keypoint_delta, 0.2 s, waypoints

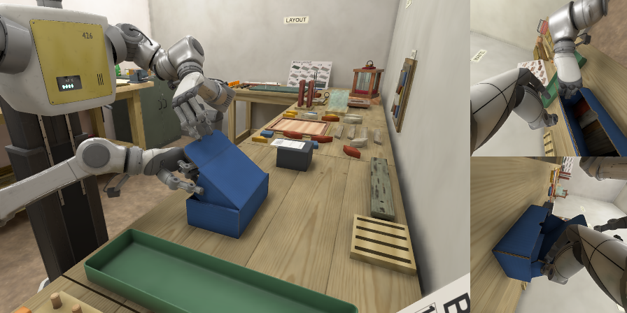R -74 302 566, 84 42 -34, 42 -12 90, 0, tips 16 33 133, 20 44 131, 7 48 67, -11 47 60. L -79 196 640, 48 85 -22, 33 6 94, 23, tips 14 -23 134, 17 -78 136, 7 -47 80, -11 -43 71. Base. Camera 407, 0 37 93, 100 0 0

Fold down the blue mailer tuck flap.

R500501500497503495501502503t500510498i501492496m500500501r500500500 L499503501498499496501500505t500499500i500501500m500500500r500500500 B500500500
